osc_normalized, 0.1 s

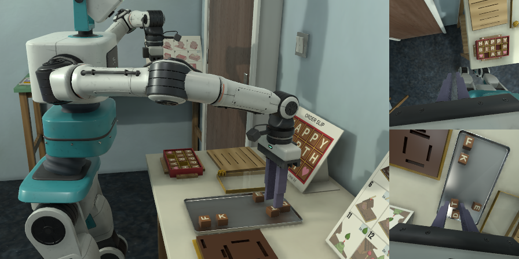R 594 -288 53, 0 1 -100, -31 95 1, 33. L 260 260 218, 0 0 -100, 16 -99 0, 14. Base. Camera 335 -1200 562, 5 94 -33, 100 -5 2

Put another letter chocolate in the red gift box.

[-0.001, 0.001, -0.011, 0.000, 0.000, 0.000, 0.48, 0.000, 0.000, 0.000, 0.000, 0.000, 0.000, 0.79, 0.000, 0.000, 0.000]
